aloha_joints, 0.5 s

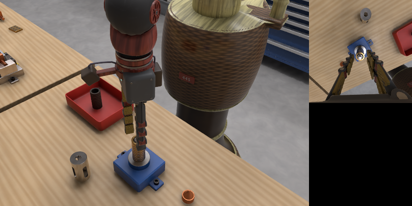R joints -9 19 31 88 1 41 -132, 609 93 132, 0 1 -100, -64 -77 -1, 42. Torso joints 260. Camera 950 357 591, -63 -41 -66, -55 83 1
[-0.155, 0.337, 0.545, 1.529, 0.010, 0.724, -2.301, 0.32, 0.260]

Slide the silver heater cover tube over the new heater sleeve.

[-0.044, 0.432, 0.493, 1.404, 0.009, 0.806, -2.412, 0.42, 0.260]
